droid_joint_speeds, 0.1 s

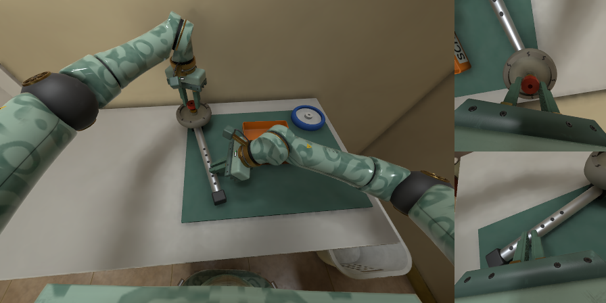R joints 63 30 -74 110 -129 58 -31, 451 46 54, 7 73 -68, 100 -9 1, 7. L joints 95 12 -77 48 -142 113 159, 669 135 120, 0 1 -100, 32 95 1, 35. Torso joints 209. Base. Camera 197 2 510, 57 1 -82, 2 -100 0

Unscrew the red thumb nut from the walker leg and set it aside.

[0.00, 0.00, 0.00, -0.01, 0.01, 0.00, -0.01, 0.92, 0.07, 0.03, -0.20, 0.03, 0.21, -0.12, -1.25, 0.56, 0.000, 0.000, 0.000, 0.00]
